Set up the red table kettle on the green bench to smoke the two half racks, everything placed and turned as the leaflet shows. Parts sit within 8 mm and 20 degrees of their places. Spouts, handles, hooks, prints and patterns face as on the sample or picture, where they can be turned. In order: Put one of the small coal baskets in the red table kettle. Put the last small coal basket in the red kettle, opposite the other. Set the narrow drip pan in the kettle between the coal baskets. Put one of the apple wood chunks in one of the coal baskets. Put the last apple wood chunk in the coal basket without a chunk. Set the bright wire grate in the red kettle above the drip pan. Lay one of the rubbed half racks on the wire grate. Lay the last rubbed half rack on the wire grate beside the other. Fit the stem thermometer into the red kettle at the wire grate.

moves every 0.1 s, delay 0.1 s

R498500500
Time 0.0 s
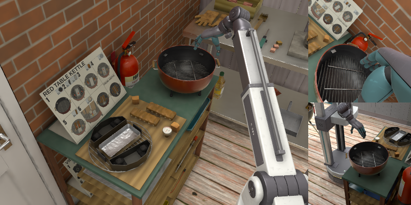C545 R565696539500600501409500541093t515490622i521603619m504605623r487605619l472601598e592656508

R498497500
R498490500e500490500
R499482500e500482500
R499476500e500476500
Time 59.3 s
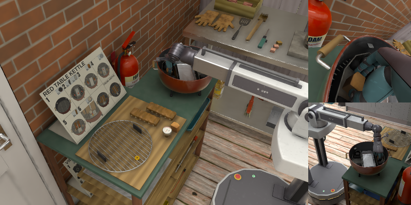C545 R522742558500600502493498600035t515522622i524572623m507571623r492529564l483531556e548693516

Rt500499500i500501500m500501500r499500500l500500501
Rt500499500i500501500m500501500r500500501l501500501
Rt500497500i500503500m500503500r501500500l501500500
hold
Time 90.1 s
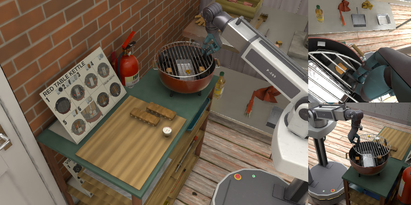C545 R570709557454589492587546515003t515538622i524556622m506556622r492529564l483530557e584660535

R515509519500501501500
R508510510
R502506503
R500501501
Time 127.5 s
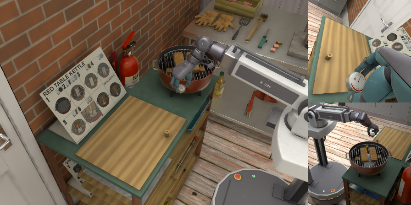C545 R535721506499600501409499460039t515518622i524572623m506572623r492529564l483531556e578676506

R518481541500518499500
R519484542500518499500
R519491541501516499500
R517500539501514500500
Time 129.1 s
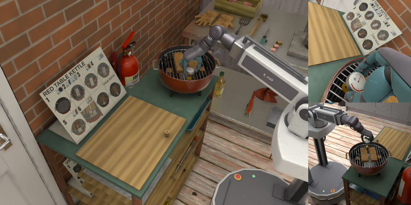C545 R546722531499600500400499491039t515518622i524572623m506572623r492528564l483531557e590677520

R500507500500499501500
R499506501
R499506501
R499506501
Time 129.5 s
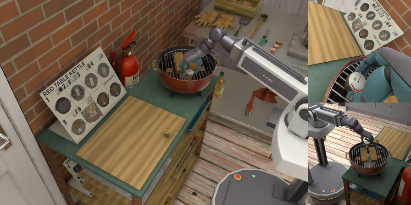C545 R546724531498600501401498490039t515518622i524572623m506572623r492528564l483531557e591679520

R500504501
R500502501
hold
hold
R499504500
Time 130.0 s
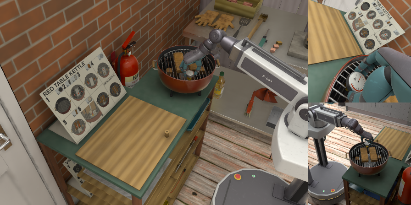C545 R546726531498600500401498490039t515518622i524572623m506572623r492528564l483531557e591680520

R499507500
R499509501
R500509501
R500509501
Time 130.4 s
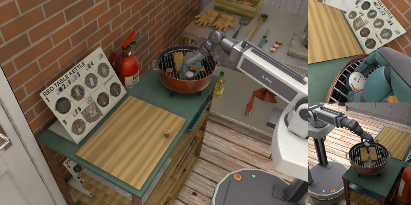C545 R546728531498600500400498490039t515518622i524572623m506572623r492528564l483531557e591683520

R499508500t500509498i500496499m500496499
R499505500t500503500i500499500m500499500r500500499
Rt500499500i500501500m500501500r500500501
Rr499500500
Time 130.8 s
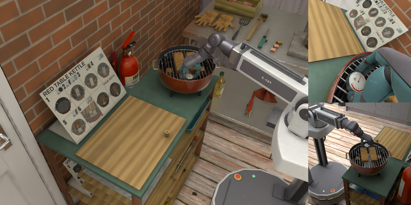C545 R546731531498600500401498490041t514517622i524573623m506573623r492528564l483531557e591685520

Rt500499500i500501500m500501500r500500499
Rt500499500r500500499
Rt500497500i500503500m500503500
Rt501494500i500507500m500506500r500500503l500500503
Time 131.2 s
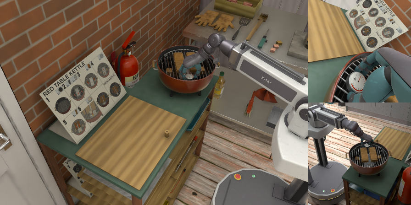C545 R546731531498600501400498490044t514516622i524574623m506575623r492528565l483531557e591685520

Rt501495500m500506500r500499505l500500504
Rt500499500r499502509l500500509
Rt500502500r499502507l500500505
Rr499501504l500501507
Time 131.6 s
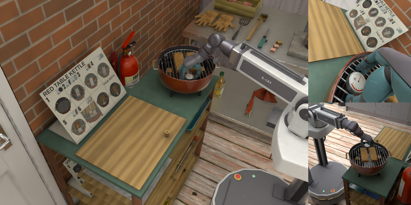C545 R546731531498600501400498490054t515512622i524581623m506581623r492529572l483531563e591685520

Rr500501503l500501506
Rt500501500r500501503l500501505
Rr500501502
R499499501l500501502
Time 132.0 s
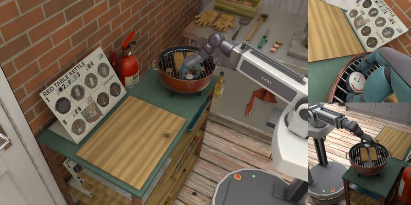C545 R546731531498600501400498490053t515514622i524581623m506581623r491531578l482532569e591685520

R499492501
R500484501t500498500i500502500m500502500
R500472500t500495500i500506500m500506500
R501463500t500491500i500509500m500509500
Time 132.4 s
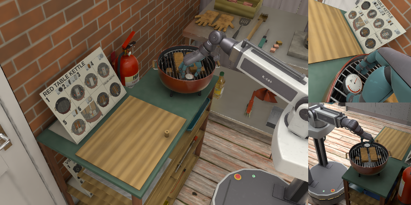C545 R546724531498600501401498490057t515512622i524583623m506584623r491531578l482532570e591679520

R502457499t500490500i500510499m500510500
R502457498t500489500i500510498m500510500
R503457498t500489500i500510498m500511500
R504460498t500489500i500510498m500511500
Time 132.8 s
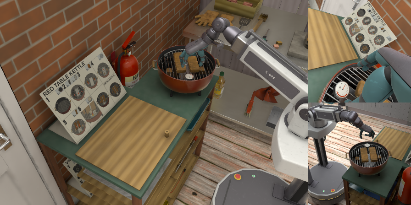C545 R547706530498600501400498490083t515498622i524596621m506597623r491531578l482532570e592664519

R504470498t500492500i500507498m500508500
R502480498
R500491499
hold
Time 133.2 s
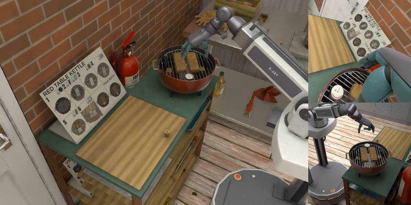C545 R549696529498600501400498490093t515490622i524603619m506605623r491531578l482532570e592656519

hold
R500500501
hold
hold
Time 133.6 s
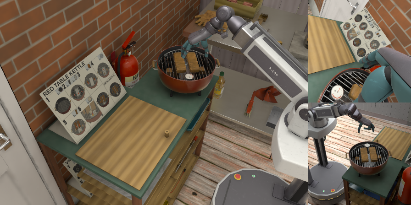C545 R549696529498600501401498490093t515490622i524603619m506605623r491531578l482532570e593656519

hold
hold
hold
hold
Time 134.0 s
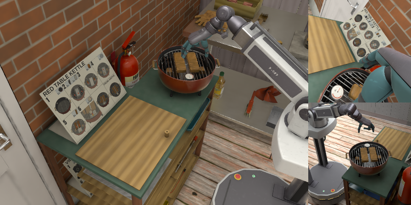C545 R549696529498600501401498490093t515490622i524603619m506605623r491531578l482532570e593656519

done
